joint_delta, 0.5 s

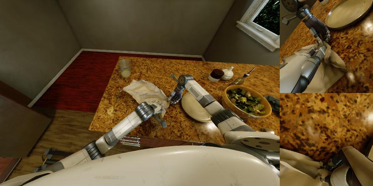R joints 28 40 -29 74 60 -92 73, 497 -315 935, -37 68 -63, 28 -57 -77, 0, tips 14 40 125, 20 50 125, 4 47 125, -12 47 121, -28 49 109. L joints 19 0 -60 107 7 -80 16, 367 -150 998, -1 1 -100, -66 75 1, 29, tips 56 -104 74, 27 -143 97, 5 -153 102, -17 -142 102, -39 -123 85. Torso joints 894. Base. Head -9 53. Camera 121 -11 1598, 59 -10 -80, -16 -99 0

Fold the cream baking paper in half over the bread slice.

R498497499494501504497500t504522492i499488496m501497499r500500500 L641409451284607458561499t500500500i500500500m500500500r500497496l500500500 T499 B500500500 E499500
